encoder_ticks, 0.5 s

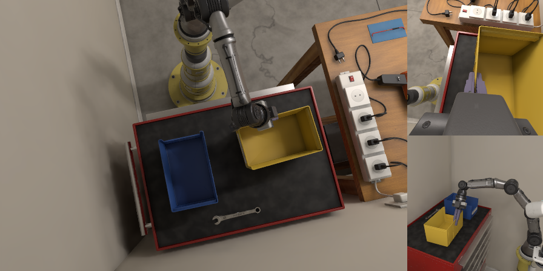R joints -5 17 20 66 33 78 -95, 469 173 121, -4 54 -84, 100 6 -1, 3. Camera 591 -92 1042, -12 3 -99, 21 98 0
1987,2247,2278,2801,2427,2932,962,3

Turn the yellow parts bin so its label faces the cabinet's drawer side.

1988,2235,2282,2810,2436,2916,968,0
